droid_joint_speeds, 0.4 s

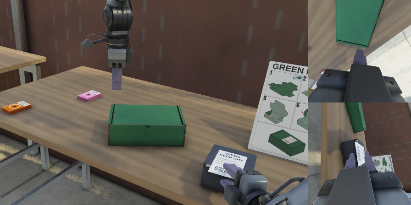R joints -42 7 -47 69 66 42 -52, 109 -130 85, 98 -2 -18, 18 -11 98, 30. L joints 84 18 -120 88 -59 -5 64, 461 104 188, 0 0 -100, -99 11 0, 0. Torso joints 630. Base. Camera -460 188 525, 90 -20 -39, -20 -98 5

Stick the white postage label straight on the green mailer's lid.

[0.02, 0.01, 0.00, 0.02, -0.01, -0.03, -0.02, 1.00, 0.00, 0.00, 0.00, -0.01, 0.00, 0.00, 0.00, 1.00, 0.000, 0.000, 0.000, 0.000]
